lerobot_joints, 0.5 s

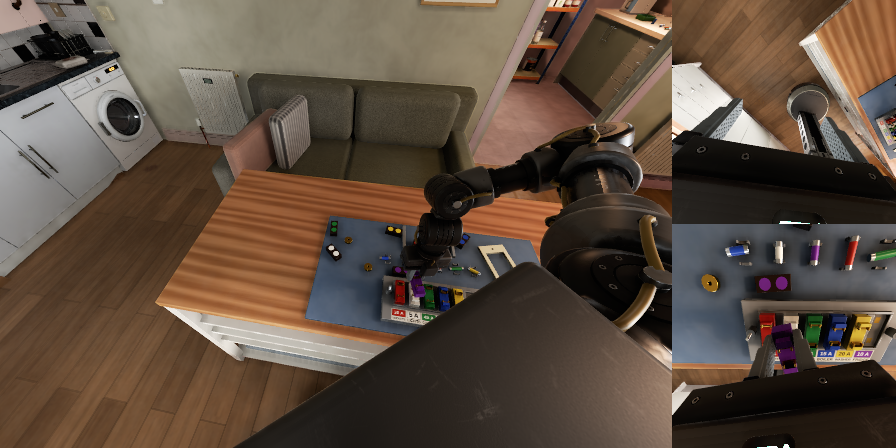R joints 76 69 -109 131 -68 -25 -7, 308 -397 115, 0 0 -100, -41 -91 0, 25. L joints -21 147 26 93 -79 51 122, 463 432 568, 0 0 -100, 0 -100 0, 110. Torso joints 871. Base. Head -29 50. Camera 118 -37 742, 57 -31 -76, -48 -88 0
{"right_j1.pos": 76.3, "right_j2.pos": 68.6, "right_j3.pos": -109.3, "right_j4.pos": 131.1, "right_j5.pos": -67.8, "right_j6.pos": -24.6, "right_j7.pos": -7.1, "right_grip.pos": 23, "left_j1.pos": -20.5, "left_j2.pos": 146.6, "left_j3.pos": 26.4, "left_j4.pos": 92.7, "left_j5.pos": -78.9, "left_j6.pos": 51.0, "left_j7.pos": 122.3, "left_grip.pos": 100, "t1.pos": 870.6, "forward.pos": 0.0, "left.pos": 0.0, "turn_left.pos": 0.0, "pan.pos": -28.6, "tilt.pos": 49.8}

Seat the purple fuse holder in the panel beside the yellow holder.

{"right_j1.pos": 72.4, "right_j2.pos": 91.7, "right_j3.pos": -108.8, "right_j4.pos": 130.5, "right_j5.pos": -60.2, "right_j6.pos": -22.5, "right_j7.pos": -23.1, "right_grip.pos": 0, "left_j1.pos": -20.5, "left_j2.pos": 146.6, "left_j3.pos": 26.4, "left_j4.pos": 92.7, "left_j5.pos": -78.9, "left_j6.pos": 51.0, "left_j7.pos": 122.3, "left_grip.pos": 100, "t1.pos": 870.6, "forward.pos": -0.2, "left.pos": 0.0, "turn_left.pos": 0.0, "pan.pos": -28.6, "tilt.pos": 49.8}
